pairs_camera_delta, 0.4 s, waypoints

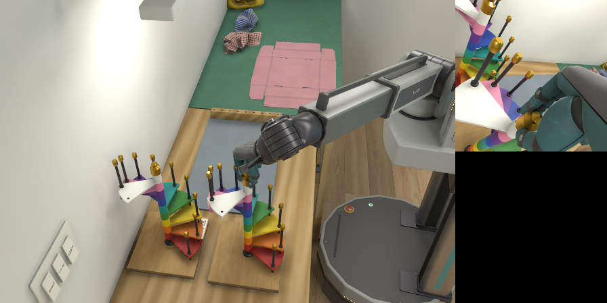R 47 69 1144, 3 75 67, -52 -56 65, 18, tips 14 30 122, 24 61 123, 7 65 123, -8 28 64, -17 31 57. Base. Camera 1966, -4 -74 -67

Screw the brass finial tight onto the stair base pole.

position x=+0 y=-1 z=+0 rotation rx=-0.1 ry=-5.2 rz=-4.7 grip=-14 thumb thumb_x=+0 thumb_y=+2 thumb_z=+0 index index_x=+0 index_y=+0 index_z=+0 middle middle_x=+0 middle_y=-1 middle_z=+0 ring ring_x=+0 ring_y=+0 ring_z=-1 little little_x=+1 little_y=+0 little_z=+1 | base forward=+0 left=+0 turn_left=+0.0
